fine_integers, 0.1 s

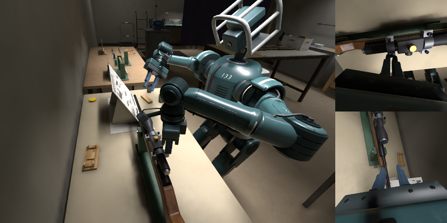R 448 -64 297, 51 51 -69, 81 -2 59, 30. L 467 277 234, 1 0 -100, -36 -93 0, 6. Base. Camera 622 625 629, -31 -77 -55, -94 33 7
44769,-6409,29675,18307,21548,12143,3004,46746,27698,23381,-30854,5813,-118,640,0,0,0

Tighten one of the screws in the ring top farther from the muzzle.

44796,-6414,29697,18308,21548,12140,3004,46824,27866,23382,-30016,9198,-50,2142,-4,-18,0
